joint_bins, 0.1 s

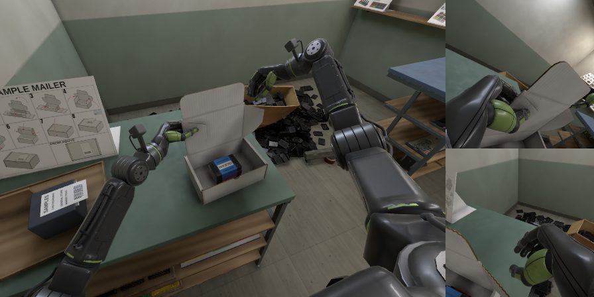R joints 66 37 -19 48 76 -82 -6, 640 -340 1076, -7 57 -82, 98 17 4, 22, tips 15 28 124, 21 65 125, 4 65 125, -12 66 121, -27 68 109. L joints 35 8 -37 90 41 -31 70, 574 -104 1038, 10 -98 -20, -100 -9 -3, 2, tips 21 -40 122, 20 -57 125, 5 -57 126, -12 -59 120, -26 -56 109. Torso joints 459. Base. Head -20 45. Camera 98 -28 1430, 66 -24 -71, -34 -94 0

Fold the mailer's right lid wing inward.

123 126 129 125 128 133 122 61 128 127 128 128 128 128 128 129 128 128 129 128 128 129 128 128 128 128 128 128 128 128 0 128 128 128 128 128 128 128 128 128 128 128 128 128 128 128 128 128 128 128 128 128
